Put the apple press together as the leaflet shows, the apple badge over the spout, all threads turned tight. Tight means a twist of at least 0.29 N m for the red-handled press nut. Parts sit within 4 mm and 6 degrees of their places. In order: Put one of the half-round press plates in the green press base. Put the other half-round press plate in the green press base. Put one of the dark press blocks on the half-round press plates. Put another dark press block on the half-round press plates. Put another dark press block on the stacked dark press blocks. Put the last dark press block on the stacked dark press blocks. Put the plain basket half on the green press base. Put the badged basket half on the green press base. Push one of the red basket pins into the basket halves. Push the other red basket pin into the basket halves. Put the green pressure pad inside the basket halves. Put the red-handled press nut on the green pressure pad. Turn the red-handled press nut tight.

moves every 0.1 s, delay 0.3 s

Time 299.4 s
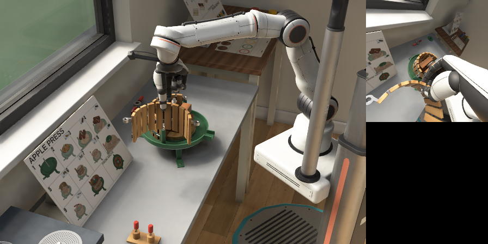C533 R485709596497598482511518598005t522554675i534580677m509580676r486561579l469559572e587644605

R523486523499528498500
R522489523500529498500
R522492522500528498500
R521495522500528498500
R520499521500528499500
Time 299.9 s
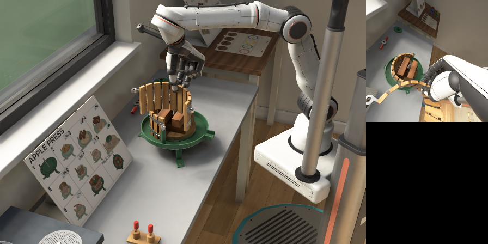C533 R495700608489598485555519581005t522554675i534580677m509580676r486561579l469559572e589643610

R519503519499528499500t503524490i497487495m499489495
R519506518499528499500
R517511517500529499500
R515515515500528499500
R514520513499527499500
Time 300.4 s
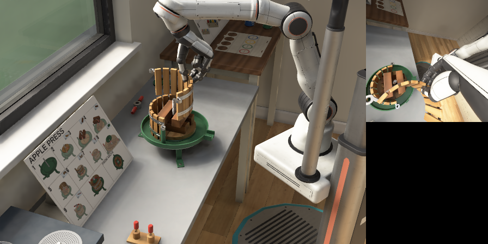C533 R506697621482598493591519537005t522554675i534580677m509580676r486561579l469559572e592642615

R513526512499526500500
R511538511500523500500
R509548508500519500500
R506548504500512501500
R504541502499507501500
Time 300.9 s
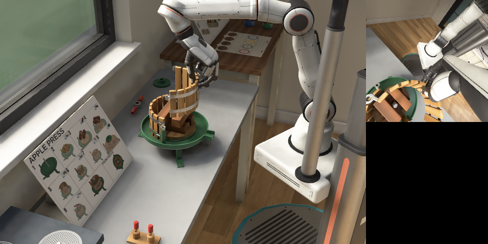C533 R513706628482598502598518491004t523554675i533580677m509579676r486561579l469559572e595640619

R502530501499504501500
R501519500
R502507499
R502501500
hold
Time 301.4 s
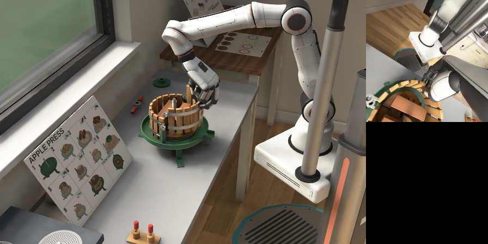C533 R516732632484599507592517464005t523554675i533580677m509579676r486561579l469559572e593641621

R501498500500499501500
R500499500
R497502500501499502500
R494506501501499502500
R495509501501499501500
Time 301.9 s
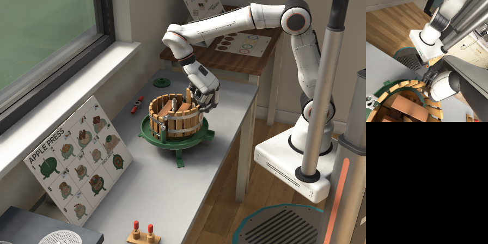C533 R516735632484598507592518464004t523554675i533580677m509579676r486561579l469559572e593641621

R497510501
R500509500500499501500
R501507500
R501505500
R501504501
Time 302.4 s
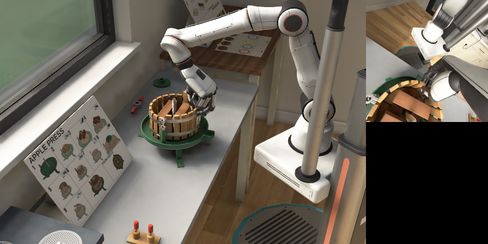C533 R513739632482598508592519466004t523554675i533580677m509579676r486561579l469559572e591642621

R501502501
hold
hold
R501499500t502518493i498489496m499492497
Rt501506498i499496499m500497499
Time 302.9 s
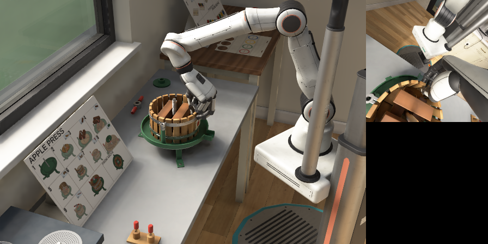C533 R513743632482598507592520466004t523554675i533580677m509579676r486561579l469559572e590642622

R501499500500500500500t500499500i500501500m500501500
Rt500499500i500502500m500502500
Rt500499500i500502500m500502500
hold
R501498500
R501493500
R501486500
R501478500
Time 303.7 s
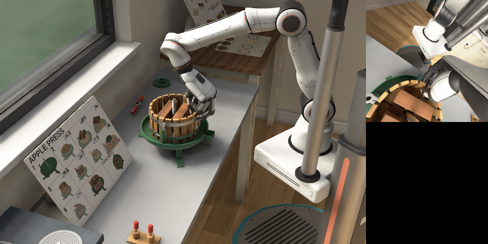C533 R513743632482598507592519466010t523551675i533582677m509582677r486561579l469559572e590642622

R501474500
R501478500m500501500r500499501l500499501
R501486500t499498500i500501500m500502500r500498506l501498505
R501493501t499497501i500502501m500503501r500498505
Rr500498509l501498508
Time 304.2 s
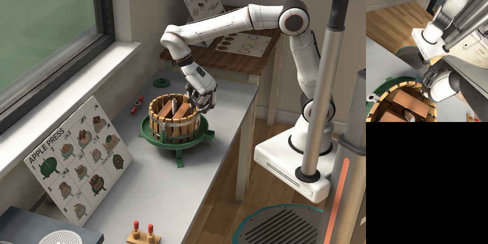C533 R513734632481598507592520467010t523551675i533582677m509582677r486561579l469559572e592641621

Rr500499506
Ri500501500r500500505l500500504
Rr500500503l501500502
Rr500500503l501500502
hold
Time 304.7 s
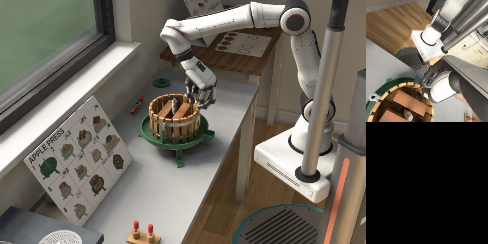C533 R513730632482598507592520466015t522548676i533584678m509585678r486558587l469557579e593641621

R501500499r500499502l500500502
Rr500499502l500499502
hold
hold
Rt499498501i500503501
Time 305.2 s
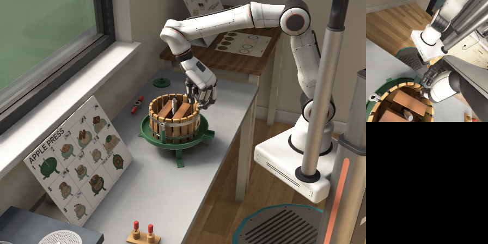C533 R513731632482598507592520466016t522548676i533585678m509585678r486558592l470556583e593641621

Rt499485503i499519504m499490492
Rt499463504i498540504m498475466
Rt500449500i494550499m499476442
Rt501452496i491543494m500490443
Rt501469495i492525494m502500465
Ri494511496
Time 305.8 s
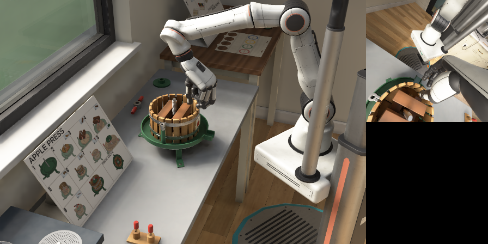C533 R513731632482598507592519466034t521533680i533605682m508572666r486557594l469555585e593641621

Ri497503499m501501494
hold
hold
hold
R502491501t500505501i500495501
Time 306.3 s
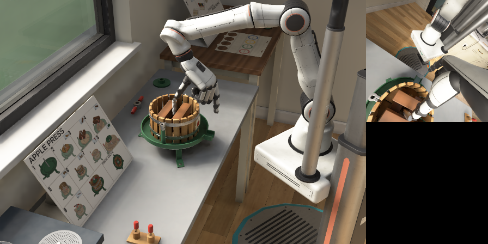C533 R513731632482598507592519466099t522485675i522648676m509561608r486557594l469555585e593641621

R501483499500498500500t500511503i500495502m500500499r500500499l501500499
R499481492500491500500t500507501i500499500m500499500r499500500l501500500
R496483483500484499500t500509501i500497501
R493490475500478498500t500510499i500491500m500500501
R491496470500474498500t500510500i500485501
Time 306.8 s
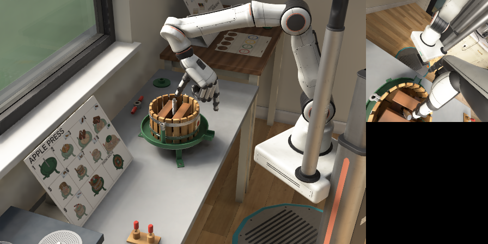C533 R513727632482598507593520467094t522489676i522644677m509562605r486557594l470555585e593641621

R489502465500473498500t499510500i499488500
R489504462500474498500t499511500i499489500
R487506457501473498500t500511500i500488500
R487508454501474499500t500510500i500489500
R485511449501473499500t500509499i500489499
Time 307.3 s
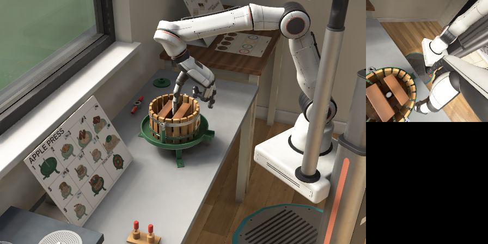C533 R509723618483599499598517508072t522504677i522631678m509562606r485557594l470555585e590642616

R484512448501473499500t500509495i500488491
R485513448500475499500t500509490i500488486
R484514447500475500500t501509483i502488480
R484515447500475500500t501506488i502490487
R484515446501475500500t501504491i502490493
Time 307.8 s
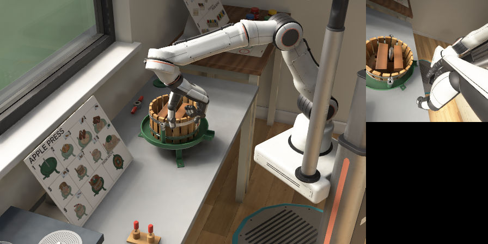C533 R501728591490599494582511556046t521520676i521612676m509562606r485557594l470555585e580648603

R484516447501475500500t501507494i501492499
R484517448500475501500t502512495
R483518448500475501500
R483519447500474501500t500498501i501497499m500500499
R484519449500475501500t500504497i502490496m500500496r500500497l500501497
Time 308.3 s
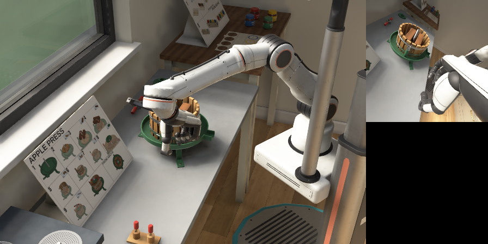C533 R492737561497600494548507588026t523531658i524595657m509562606r485557594l470555585e572659586

R485519451500474502500t500502499i500499500m499500500r501500500l501500500
R485520454500473502500t501506497i500497499m500500499r500500499l500500499
R486520456500473502500t501501501i499505502m500500502r500500502l500500502
R487519461500473503500t500500501m500500501l500500501
R488518465500473503500
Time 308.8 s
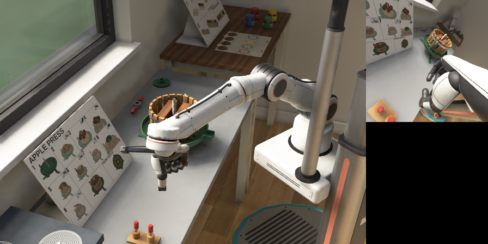C533 R484748533501600496501504600012t524541654i526586655m509562603r486557592l470556583e567676569

R490518470500477503500
R491519476499481502500
R494516485498486502500
R496512493499490502500
R498505498499495502500
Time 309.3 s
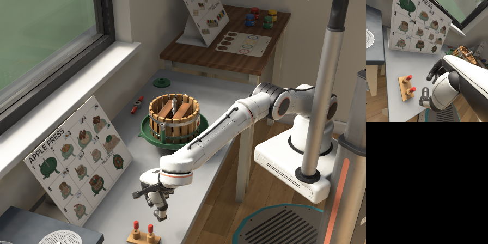C533 R478759512501600501453500588014t524542655i525591657m509562605r486557594l470555585e568686559

R499500501
hold
R500499502499500500500
hold
R500500502
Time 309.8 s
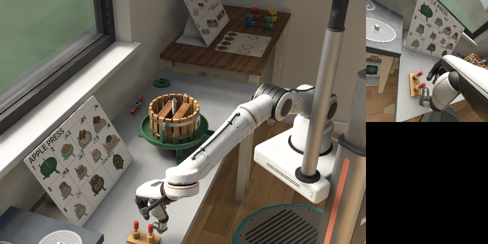C533 R476765507500600501439499579014t524542655i525591657m509562605r486557594l470555585e570685559

R499503503
R498508504500501500500
R498513503
R499516502
R501514502
